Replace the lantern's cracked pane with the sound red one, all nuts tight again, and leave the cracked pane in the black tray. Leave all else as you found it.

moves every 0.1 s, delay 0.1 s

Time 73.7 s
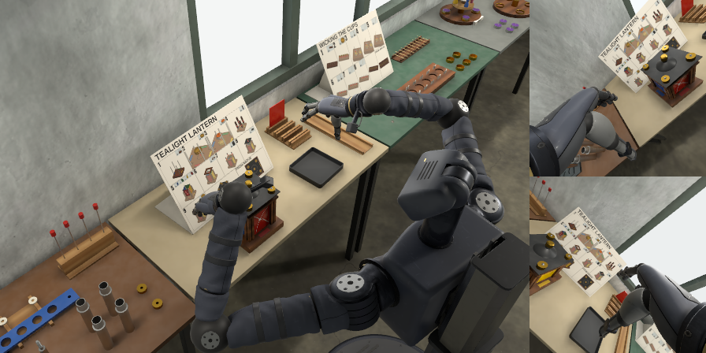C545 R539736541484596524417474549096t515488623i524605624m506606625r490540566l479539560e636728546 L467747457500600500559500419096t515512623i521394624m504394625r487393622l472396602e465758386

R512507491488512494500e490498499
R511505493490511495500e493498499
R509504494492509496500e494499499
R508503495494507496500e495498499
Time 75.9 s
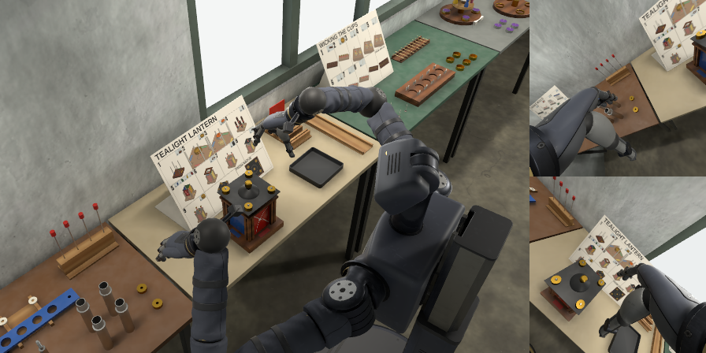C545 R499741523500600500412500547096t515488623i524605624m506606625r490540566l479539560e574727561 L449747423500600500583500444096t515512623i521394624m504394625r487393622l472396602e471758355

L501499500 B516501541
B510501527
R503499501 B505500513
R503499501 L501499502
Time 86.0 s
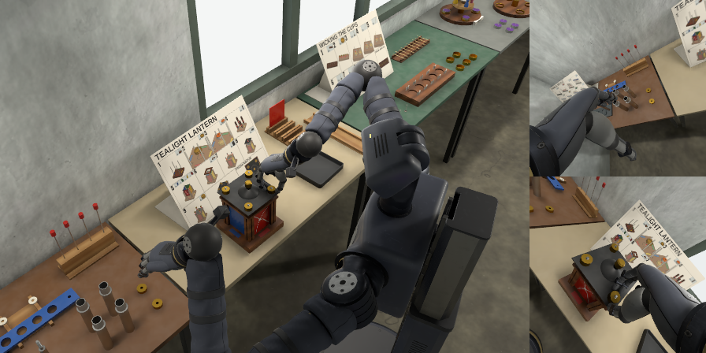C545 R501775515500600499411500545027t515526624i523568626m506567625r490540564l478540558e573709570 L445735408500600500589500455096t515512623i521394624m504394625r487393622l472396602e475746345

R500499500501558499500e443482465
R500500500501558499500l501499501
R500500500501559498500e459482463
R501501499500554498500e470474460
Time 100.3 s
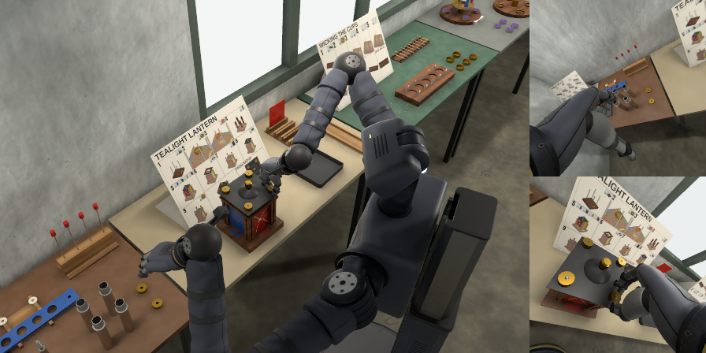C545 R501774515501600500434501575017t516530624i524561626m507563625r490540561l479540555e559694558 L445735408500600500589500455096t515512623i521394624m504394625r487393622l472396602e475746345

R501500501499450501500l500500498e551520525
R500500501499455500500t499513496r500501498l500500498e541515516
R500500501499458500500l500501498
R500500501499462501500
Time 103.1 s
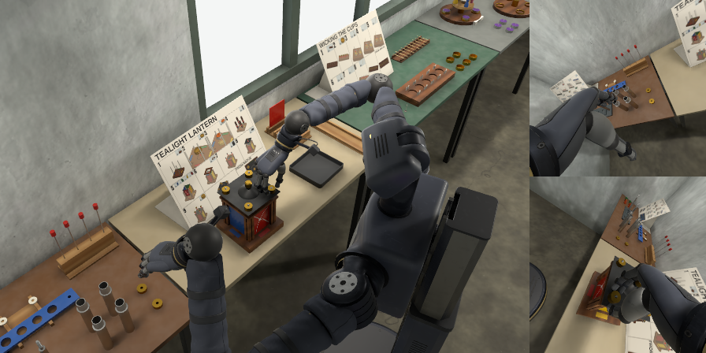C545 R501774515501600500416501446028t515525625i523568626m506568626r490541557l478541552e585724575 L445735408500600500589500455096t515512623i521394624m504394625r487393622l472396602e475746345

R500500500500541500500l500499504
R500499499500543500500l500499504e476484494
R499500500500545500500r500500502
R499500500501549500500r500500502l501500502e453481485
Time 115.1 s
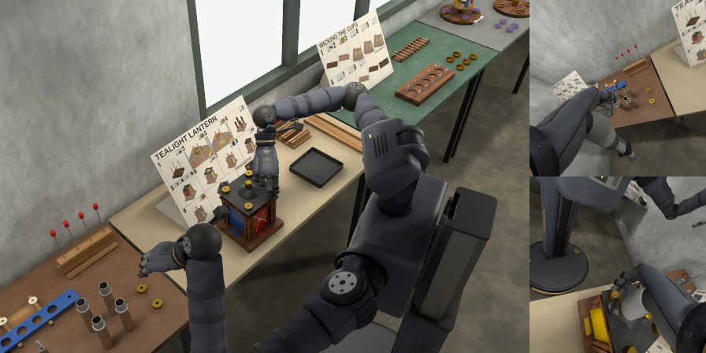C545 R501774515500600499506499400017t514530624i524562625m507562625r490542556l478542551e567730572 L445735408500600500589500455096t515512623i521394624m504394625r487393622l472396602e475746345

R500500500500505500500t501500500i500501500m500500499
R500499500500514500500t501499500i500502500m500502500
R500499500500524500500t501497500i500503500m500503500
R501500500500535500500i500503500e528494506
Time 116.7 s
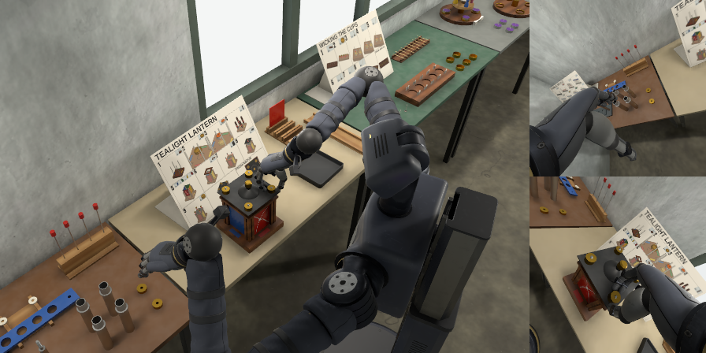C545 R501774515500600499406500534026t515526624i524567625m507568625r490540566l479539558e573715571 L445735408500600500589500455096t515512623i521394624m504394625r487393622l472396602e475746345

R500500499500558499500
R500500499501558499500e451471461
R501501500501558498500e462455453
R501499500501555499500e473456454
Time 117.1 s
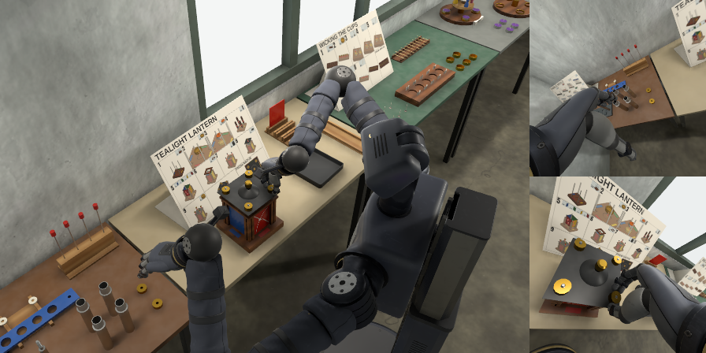C545 R501774515499600499463501593026t515526624i524567625m507568625r490540566l478539560e550706559 L444735408500600500589500455096t515512623i521394624m504394625r487393622l472396602e475746345

R501498499500544499500e482476468
R500499499500530499500e489489481
R500500501500515499500
hold
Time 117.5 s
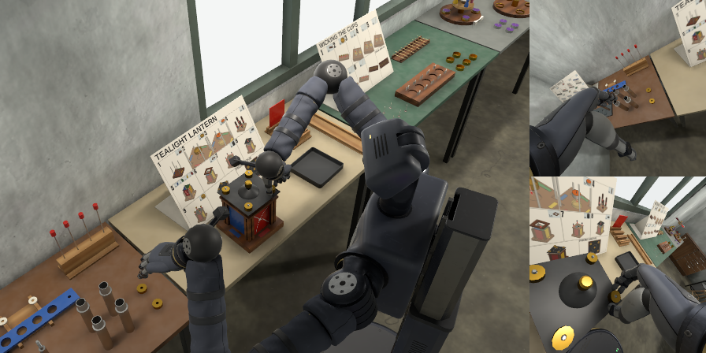C545 R501774515500600500527500596026t515526624i524567625m507568625r490540566l478539560e542694544 L444735408500600500589500455096t515512623i521394624m504394625r487393622l472396602e475746345

hold
R501500499500500500500
hold
hold
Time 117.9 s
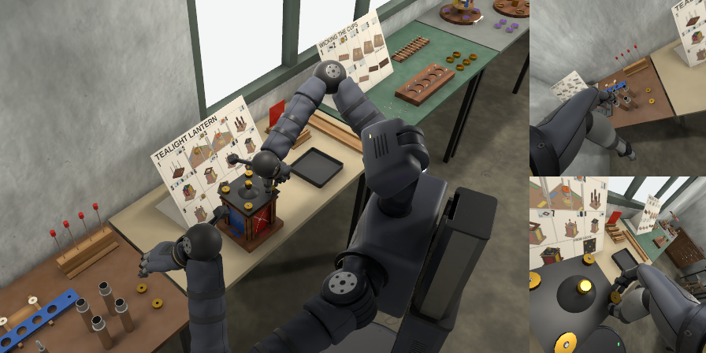C545 R501774515500600500531500595026t515526624i524567625m507568625r490540566l478539560e541693544 L445735408500600500589500455096t515512623i521394624m504394625r487393622l472396602e475746345

Rt500504500i500496500m500495500
R500500501500499500500
R500500500500498500500i500496500m500495500
R500500500500498500500t500499500i500496500m500495500
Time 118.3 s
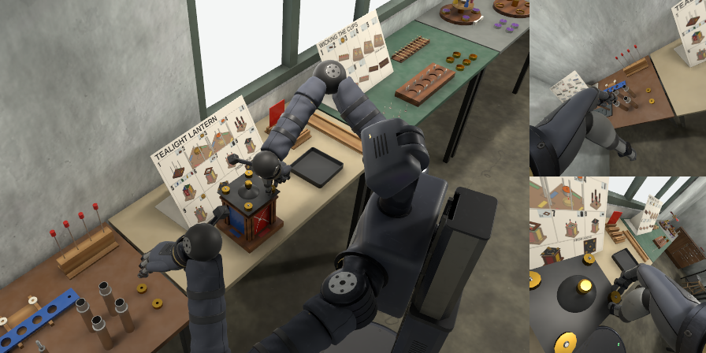C545 R501774515500600500530500595021t515528624i524564625m507564625r490540566l478539560e541693544 L445735408500600500589500455096t515512623i521394624m504394625r487393622l472396602e475746345

R500500500500496500500i500496500m500499500
R500500500500493500500i500495500
R500500500499486500500t500504500i499500500m499498499
R500500500499477500500t501509498i499498499m499495498r500500498l501500499
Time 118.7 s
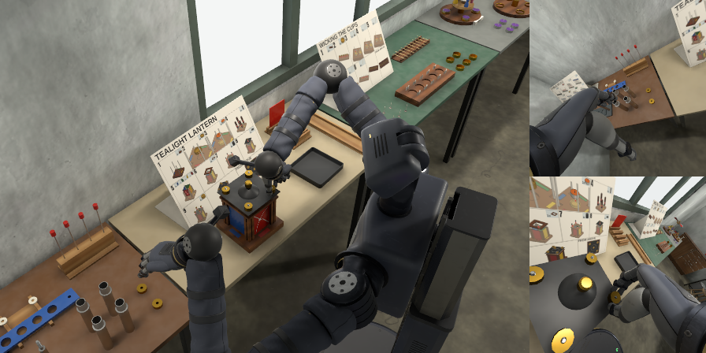C545 R501774515500600500522500598020t515527624i525561626m507563626r490540566l478539560e542693544 L445735408500600500589500455096t515512623i521394624m504394625r487393622l472396602e475746345

R500500500500462500500t501510498i499496498m500494498r500500497l501500497e519495513
R500500500500449501500i499495498
R500499500500443501500t500510497i499494498r500500497l501500497e540503531
R500500500500442500500t500511497m500494498r500500497l501500497
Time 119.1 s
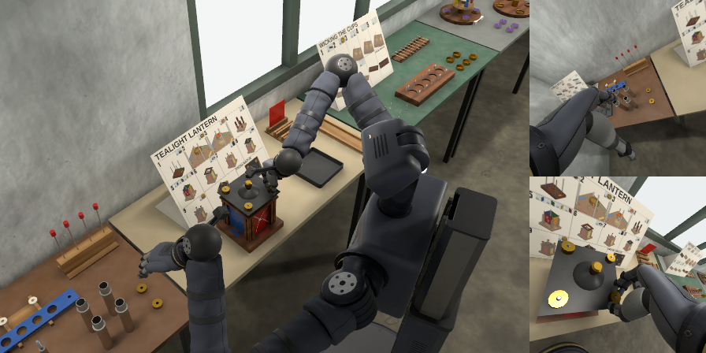C545 R501774515500600500461501592018t515529624i524562625m507562625r490540563l479539557e550692550 L445735408500600500589500455096t515512623i521394624m504394625r487393622l472396602e475746345

R500500500500443500500t500512497i499493498e552517536
R500499500500444500500t500513497m499494498r500500497l500500498
R500499500500449501500r500500497l500500498e550520525
R501500500499455501500l500500498e541515515
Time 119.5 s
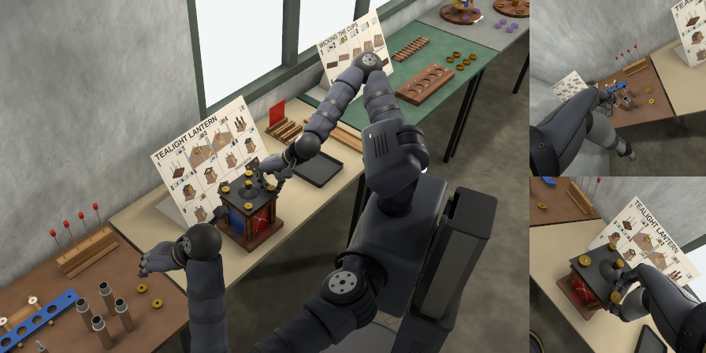C545 R501774515501600500405501533017t515529624i524561625m506561625r491540560l479539554e571699565 L445735408500600500589500455096t515512623i521394624m504394625r487393622l472396602e475746344

R500500500499459500500r499501498l500501498
R500500500500462500500
R500500500500465501500
R500500500499466500500t499512496r500501499l500501499e506523509
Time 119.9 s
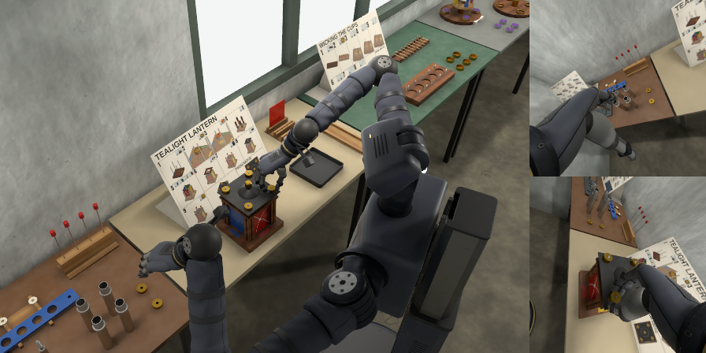C545 R501774515500600500404500474017t515529624i524562625m506561625r490541558l479540552e584705570 L445735408500600500589500455096t515512623i521394624m504394625r487393622l472396602e475746345

R500499500499464500500t499511497i499494498e499534510
R500500500500462500500t498508498i499495499m501496499r500501499l500501499e491539509
R500500501500461501500t499510497m500495498r500501499e485538506
R500500501500456500500e475533502
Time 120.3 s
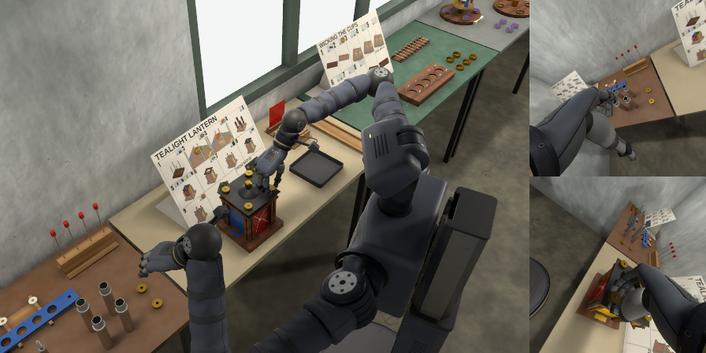C545 R501774515500600500431500428017t515529624i524562625m506561626r490542557l478541551e584718574 L445735408500600500589500455096t515512623i521394624m504394625r487393622l472396602e475746345

R500500500500449500500i499494498m500495498r500502499
R500500500500452500500t500510497i499492497
R500500500500462500500t500511497m500494497
R500499500500476500500
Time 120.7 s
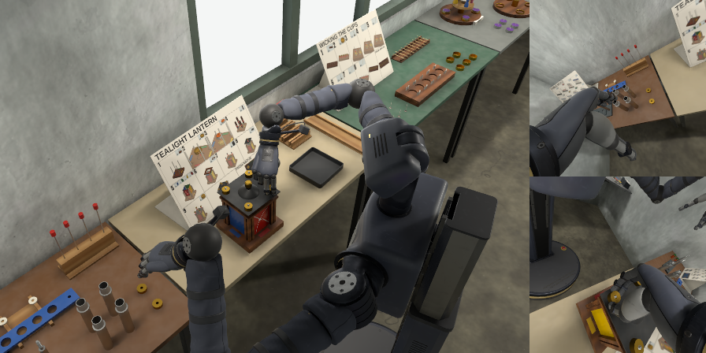C545 R501774515500600500491500400017t514530624i524562625m506561625r490543556l478541551e572728573 L444735408500600500589500455096t515512623i521394624m504394625r487393622l472396602e475746345

Rt500510497i499494498m500495498
Rt499508498i499495499m500496499
hold
R500500500500500500500
Rt500508498e501496500
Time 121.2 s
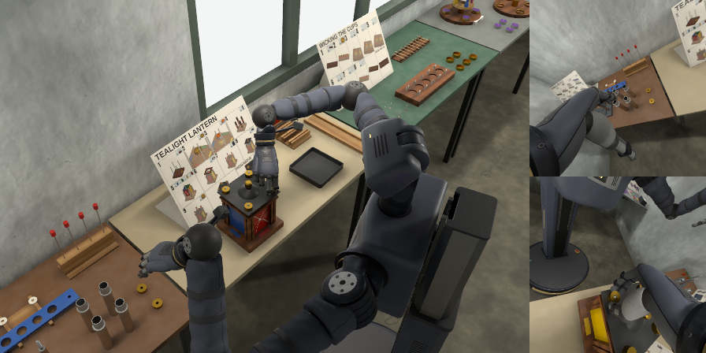C545 R501774515500600500506500400017t514530624i524562626m506561626r490543556l478541551e567729572 L445735408500600500589500455096t515512623i521394624m504394625r487393622l472396602e475746345

hold
hold
R500500500500503500500t500506499i499496499m500497499
R500500500500507500500t500502500i500499500m500499500
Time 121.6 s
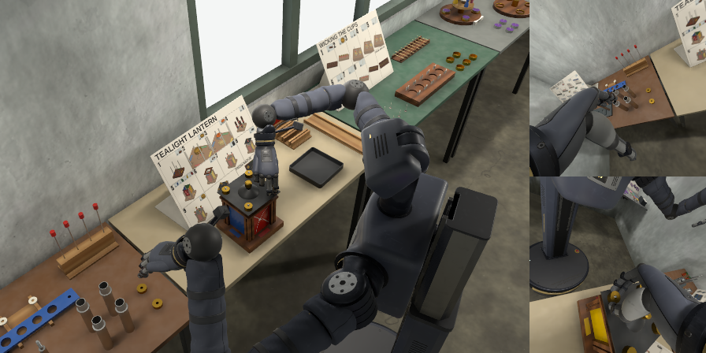C545 R501774515500600500506500400017t514530624i524562626m506561626r490543556l478541551e567728572 L445735408500600500589500455096t515512623i521394624m504394625r487393622l472396602e475746345

R500500501500516500500t500499500i500501500m500501500
R500500501500527500500t500498500i500503500m500502500
R501500500501538500500t500497500i500504500m500504500
R501500500501546500500t501496500i500504500e534486505
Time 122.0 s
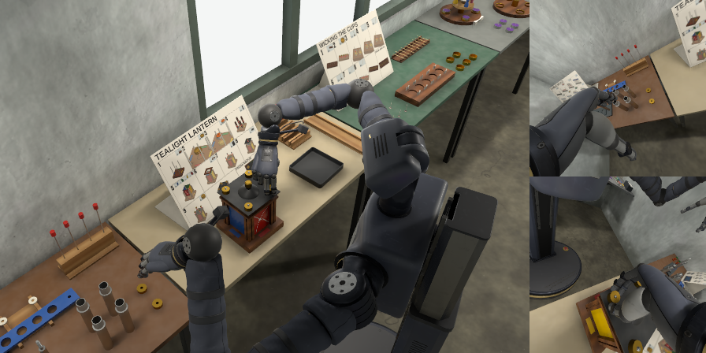C545 R501774515501600500482500402020t514528624i524563626m506563626r490543556l478541551e572728573 L444735408500600500589500455096t515512623i521394624m504394625r487393622l472396602e475746345

R501499500500547501500t500498500m500503500
R500499499500544501500t501500500i500502500m500503500r500499502l500499502
R500500499500541500500r500498506l500498505e514487500
R500500500499540500500m500501499r500498504l500499504
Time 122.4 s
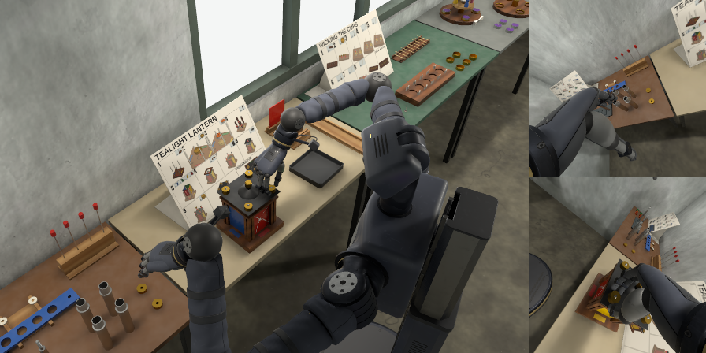C545 R501774515500600501425501434027t514525624i524567626m506567626r490543556l478541551e584723575 L445734408500600500589500455096t515512623i521394624m504394625r487393622l472396602e475746345

R500499500500540500500r500498506l501498503
R500500500500541500500r500499505l501499504e487484495
R499500500500543500500r500499505
R499500499500545500500r500500502
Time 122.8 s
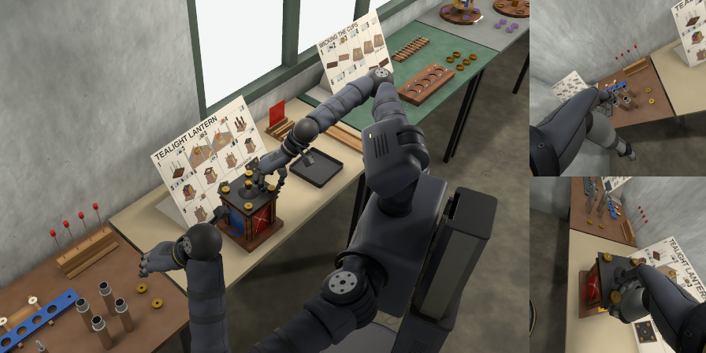C545 R501774515501600500401500488027t515526624i524568626m506567625r490540563l479539556e584717574 L445735408500600500589500455096t515512623i521394624m504394625r487393622l472396602e475746345

R500500499501549500500r500500501l500500501e454480485
R500500500501554499500l500500501
R499499500501558499500e440479471
R499500500501559499500e443483466
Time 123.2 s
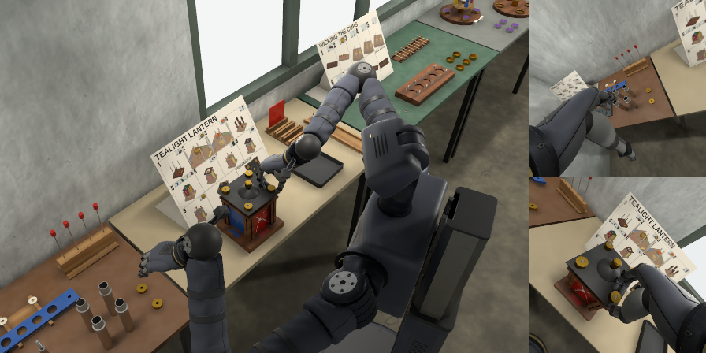C545 R501774515500600499418501557027t515526624i524568626m506567625r490540566l479539559e566709568 L445734408500600500589500455096t515512623i521394624m504394625r487393622l472396602e475746345

R500500499501553499500e455479465
R501500499501541499500e471475468
R501499500501527499500e484478476
R501499500500513499500
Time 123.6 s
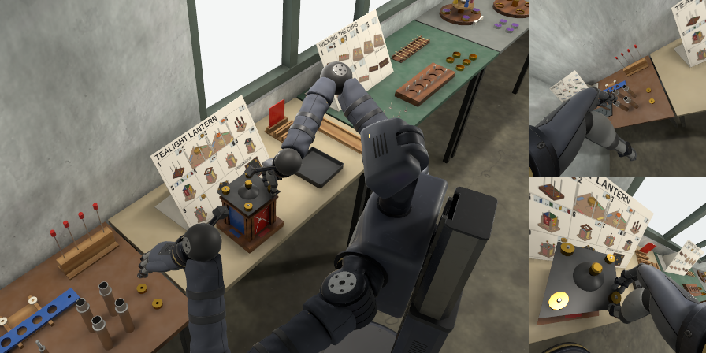C545 R501774515499600500479500598027t515526624i524568626m506567625r490540566l479539559e547700554 L444735408500600500589500455096t515512623i521394624m504394625r487393622l472396602e475746345

hold
hold
hold
Rt500505500i499493499m500495500
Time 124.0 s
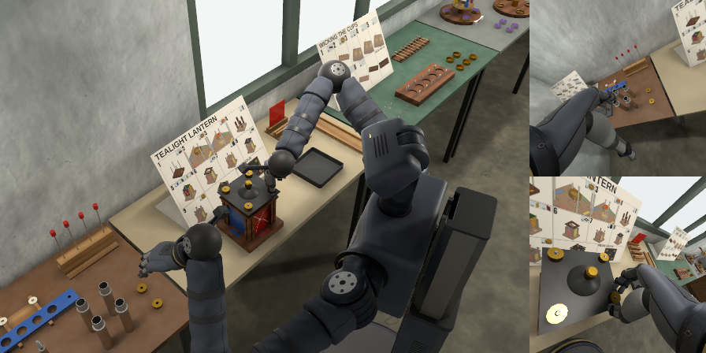C545 R501774515500600500490500600027t515526624i524568626m506567625r490540566l479539559e546698551 L445735408500600500589500455096t515512623i521394624m504394625r487393622l472396602e475746345

R500500500500499500500
R500500500500498500500t500505500
R501501500500497500500t501500500i500501500m500495500
R501500500500496500500t501503499i500499500m500499500
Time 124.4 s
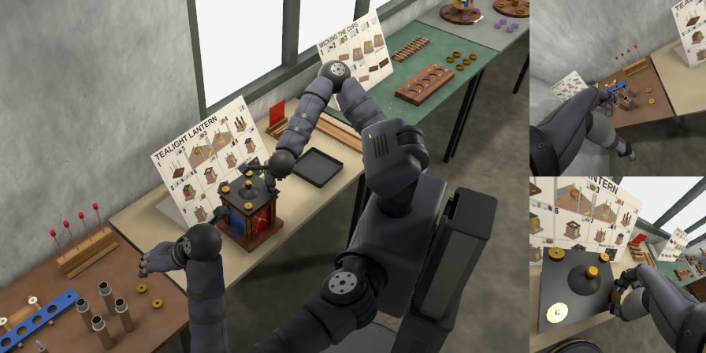C545 R501774515500600500489500599020t515529625i524563625m506563625r490540566l479539559e546698551 L445735408500600500589500455096t515512623i521394624m504394625r487393622l472396602e475746345

R500500500500494500500t501508498i499496499m500497499r500500499l500501499
R500500500500486500500t500512497i499494499m500497498r500500497l501500497
R500500500500476500500t500509498l501501497
R500500500499462500500r500500497e530502521
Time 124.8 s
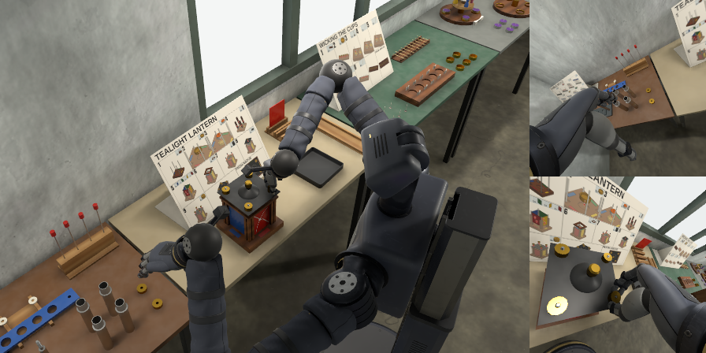C545 R501774515500600500481500598018t515530624i523563625m506562625r490540565l479539559e548698553 L445735408500600500589500455096t515512623i521394624m504394625r487393622l472396602e475746345

R500500501499449500500r500500497l501500498
R500500501500444501500l500500498e553516533
R500500500500444501500t500511497i499495498m500496498r500500497l500500498
R500500500500448501500t500512496i499494498r500500497l500500498e552518522
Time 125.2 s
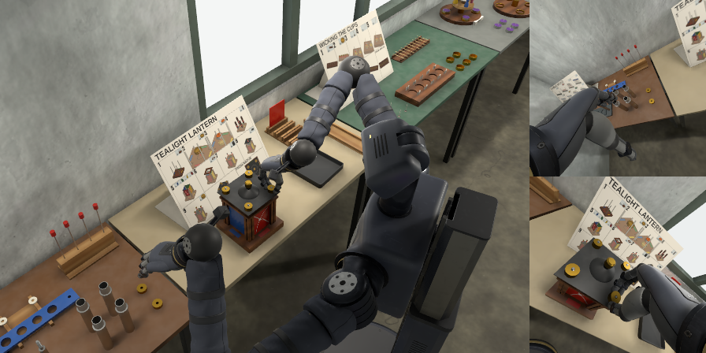C545 R501774515501600500427501569018t515530624i523562626m506562625r490540561l479539556e565702564 L445735408500600500589500455096t515512623i521394624m504394625r487393622l472396602e475746345

R500500500499453500500l500501498
R500499500499457500500r500501498l500501498e533513510
R500499500499460501500t500511497m500495498
R500499501500462501500
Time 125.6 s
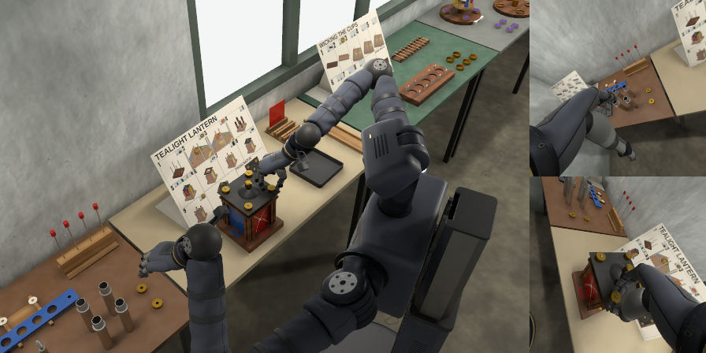C545 R501774515501600500400501493017t515530624i523562625m506562625r491540558l479540553e583709571 L445735408500600500589500455096t515512623i521394624m504394625r487393622l472396602e475746345

R499499500500463500500r499501499l500501499e505516506
R499499500500463500500e497527507
R500500500500461500500e490535507
R500501501499459500500r500501499e482535504
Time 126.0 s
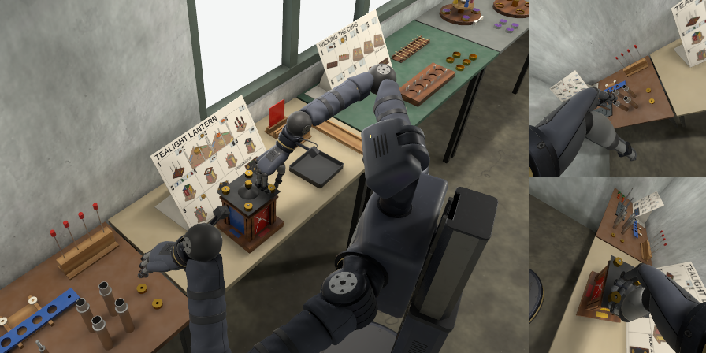C545 R501774515500600500419500442017t515530624i524562625m507562625r490542557l478541551e585717574 L445735408500600500589500455096t515512623i521394624m504394625r487393622l472396602e475746345

R500501501500454500500e472530500
R500500500500449500500
R500500500500454500500
R500500500500465499500e469503492
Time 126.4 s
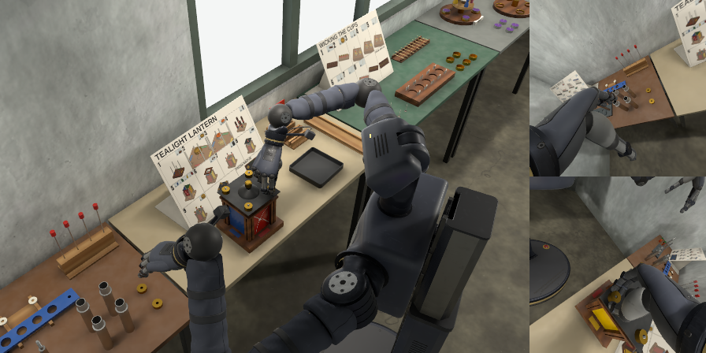C545 R501774515500600500473500404017t515530624i524563625m507562625r490542556l478541551e575729574 L445734408500600500589500455096t515512623i521394624m504394625r487393622l472396602e475746344

R500498500500480499500
R500496500
R500497500
hold
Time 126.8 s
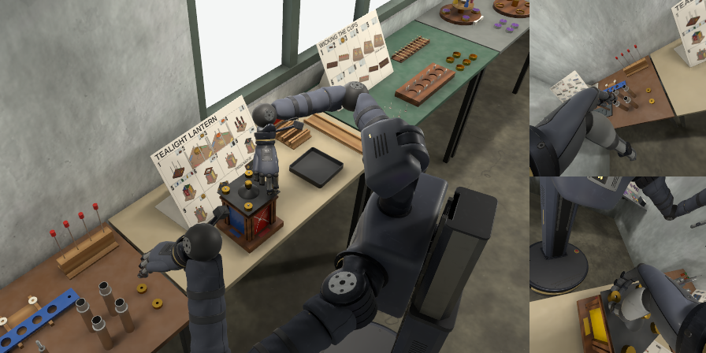C545 R501773515500600499506499400017t515530624i524562625m507562625r490542556l478541551e567730572 L444735408500600500589500455096t515512623i521394624m504394625r487393622l472396602e475746345

hold
R500489499501501500500
R499478497500504500500
R491471488500515500500e499484498
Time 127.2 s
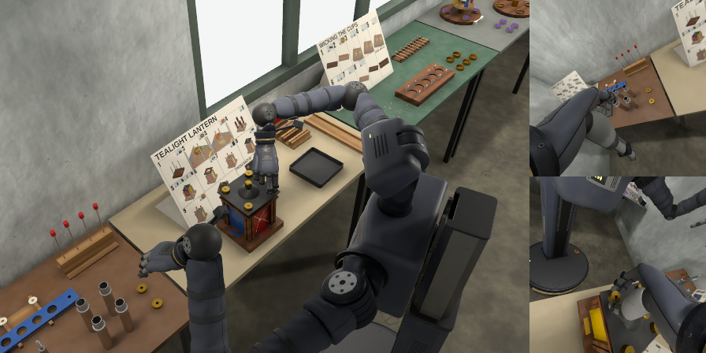C545 R501771515500600500505500400017t515530624i524562625m507562625r490542556l478541551e567729572 L444735408500600500589500455096t515512623i521394624m504394625r487393622l472396602e475746345

R482471477500525500500e496479496
R472477465500532500500e487477492
R465488457500537500500e479476487
R463504454500539500500e474475483
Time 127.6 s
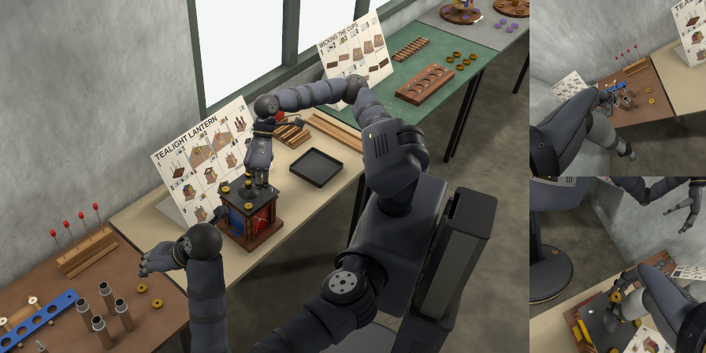C545 R495761508500600500479500402017t515530624i524562625m507562625r490542556l478541551e564721570 L445735408500600500589500455096t515512623i521394624m504394625r487393622l472396602e475746345

R465517456500538500500e471474479
R472527464500535501500e473471476
R478534472500532501500e474473474
R483539478500530501500e472488476
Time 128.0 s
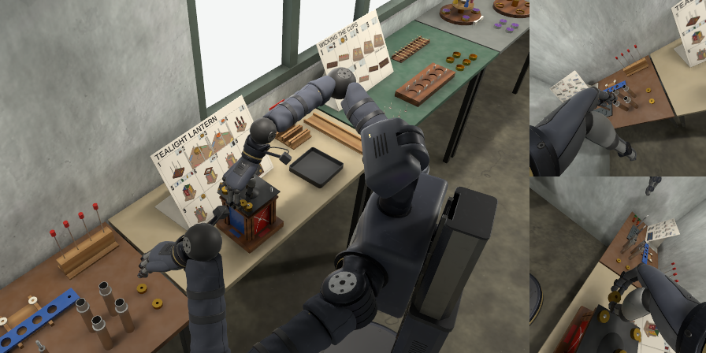C545 R480764490501600500430501428017t515530624i524562625m507562625r490542556l478541551e552709561 L444735408500600500589500455096t515512623i521394624m504394625r487393622l472396602e475746345

R487543483500530501500i499493498m499496499r500501499e468515482
R489547486500531501500e466539487
R490552489500534501500e464546483
R492558490501537501500e463544475
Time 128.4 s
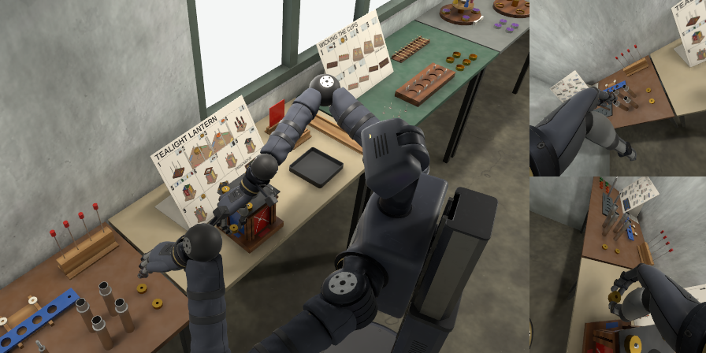C545 R472783480501600500404501472017t514530624i524562625m506562625r490543556l478541551e538714553 L445735408500600500589500455096t515512623i521394624m504394625r487393622l472396602e475746345

R495558493501537501500e466542470
R497555495501534501500e472541470
R499544498501525501500e481534477
R500533500501516501500e489525484
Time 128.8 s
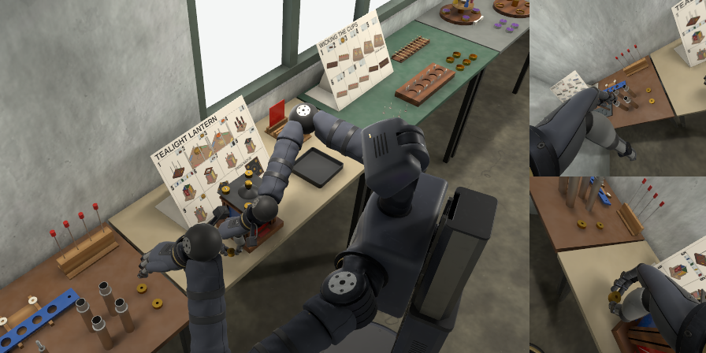C545 R470807477501600499403501524017t514530624i524562625m506562625r490543556l478541551e525731542 L444735408500600500589500455096t515512623i521394624m504394625r487393622l472396602e475746344

R500520501500508500500
R501512500
R501506500
hold
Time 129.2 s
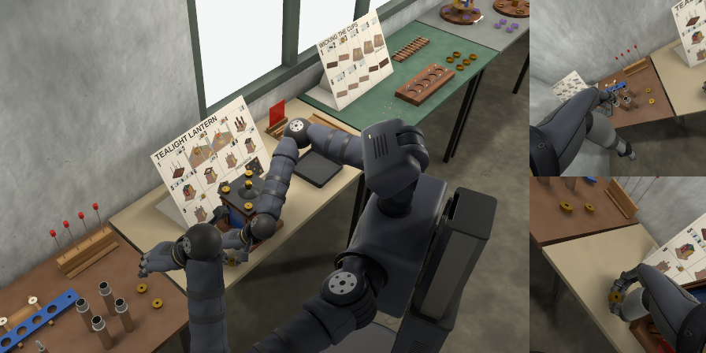C545 R470817477501600499407501538017t514530624i524562625m506562625r490543556l478541551e522739537 L445735408500600500589500455096t515512623i521394624m504394625r487393622l472396602e475746345

hold
Rt501509498i499495498m500497499
Rt500503499i500498499m500499499
R500500500t500499500i500501500m500501500
Rt500498500i500502500m500502500
Rt500497500i500503500m500503500
Rt500496500i500504500m500504500
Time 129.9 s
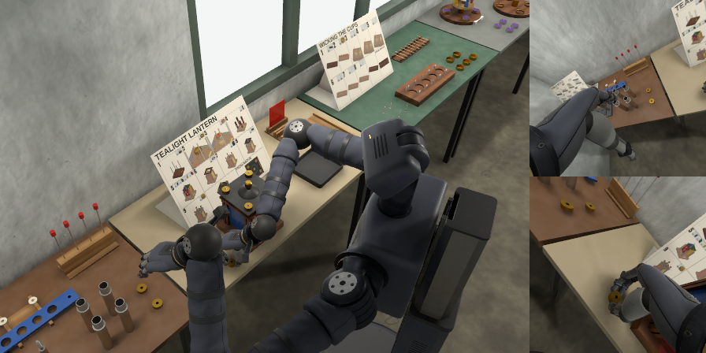C545 R470818477500600500407501538020t514529624i524563625m506563625r490543556l478541551e522739537 L445735408500600500589500455096t515512623i521394624m504394625r487393622l472396602e475746345

Rt501494500i500507500m500507500r500499502l501498502
Rt501496500r500498506l500498505
Rr500498504l501498505
Rm501501500r500497504l500499503
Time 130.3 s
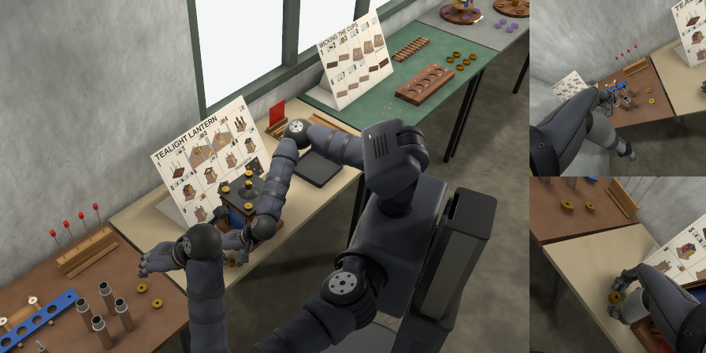C545 R470818477500600500407501538030t514524624i524569625m506569625r490542557l479540552e522739537 L444735408500600500589500455096t515512623i521394624m504394625r487393622l472396602e475746345

Rr500498503l500500502
Rr500499503l500500502
R500499500r500500502
R500494500r500500502l501500502
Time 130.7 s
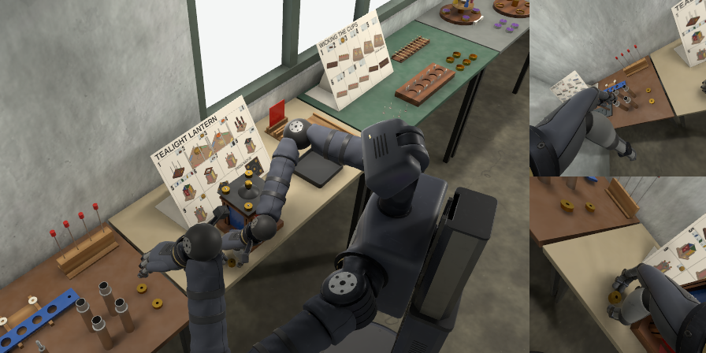C545 R470818477500600499407501538034t515523624i524571625m507571625r490539563l478539557e522739537 L445735408500600500589500455096t515512623i521394624m504394625r487393622l472396602e475746345

R501487500500501500500r500500502
R500474501500510500500l500500502
R500461501500521500500r500501501l500500501e494480490
R500449502500531500500e491475483
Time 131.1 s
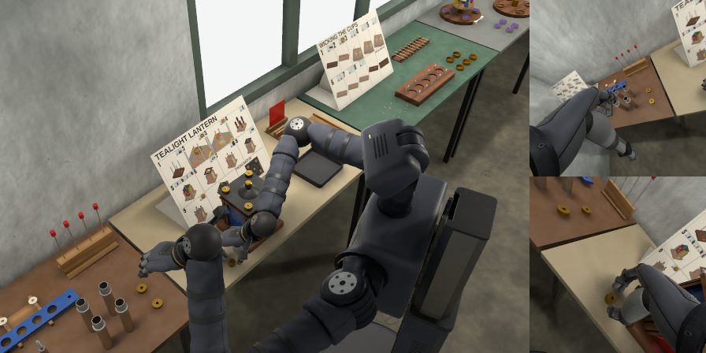C545 R470812477500600499410500543034t515523624i524571625m507571625r490539565l479539559e522737537 L445735408500600500589500455096t515512623i521394624m504394625r487393622l472396602e475746345

R499441505501539500500
R499438508501542499500e492466477
R499438513500543499500e497447475
R499440520500543499500e505438477
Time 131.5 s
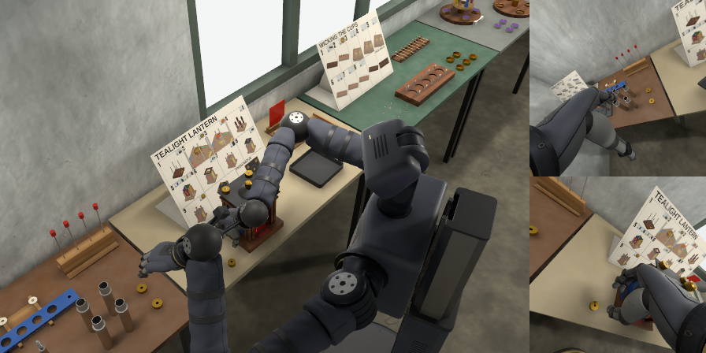C545 R469788479500600499444500583034t515523624i524571625m507571625r490540566l479539560e518725530 L444735408500600500589500455096t515512623i521394624m504394625r487393622l472396602e475746345

R498443527501543499500e511440478
R496453539501543499500e515448482
R494467549500543500500e514463489
R493487554500541500500e506487498
